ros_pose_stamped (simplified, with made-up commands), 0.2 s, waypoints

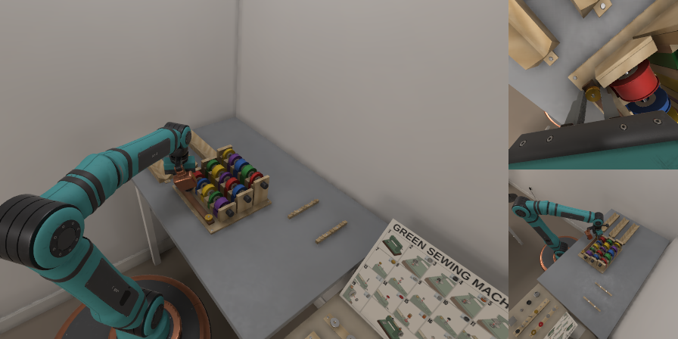R 251 336 39, 0 0 -100, 100 -6 0, 26. Camera 246 -585 811, 24 76 -61, 96 -26 6
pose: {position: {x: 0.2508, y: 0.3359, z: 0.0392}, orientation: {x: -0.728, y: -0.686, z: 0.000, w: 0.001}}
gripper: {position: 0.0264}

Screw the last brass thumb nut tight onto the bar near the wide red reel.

pose: {position: {x: 0.2507, y: 0.3347, z: 0.0392}, orientation: {x: -0.725, y: -0.689, z: 0.000, w: 0.001}}
gripper: {position: 0.0414}
